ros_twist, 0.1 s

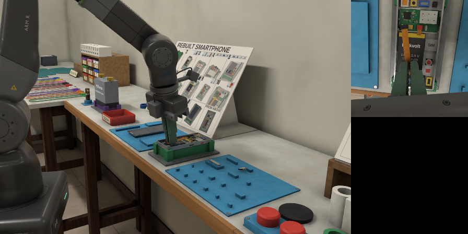R 449 48 47, 14 18 -97, 53 -85 -8, 3. Camera 340 -779 333, 14 95 -27, 99 -14 0

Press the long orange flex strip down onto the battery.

twist: {linear: {x: 0.000, y: 0.000, z: 0.032}, angular: {x: 0.00, y: 0.00, z: 0.00}}
gripper: {position: 0.007}
